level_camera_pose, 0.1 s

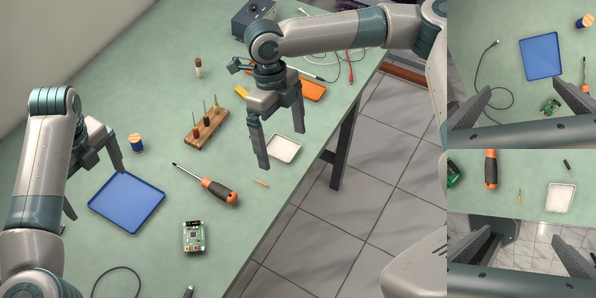R 75 907 688, 14 96 -25, 63 10 77, 128. L -321 879 568, 0 100 0, 61 0 79, 128. Camera 1056, -5 80 60, 100 6 0
R519727422514596475563510577128 L420720392500600500561500579128

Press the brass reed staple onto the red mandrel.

R515725423519596482560503580128
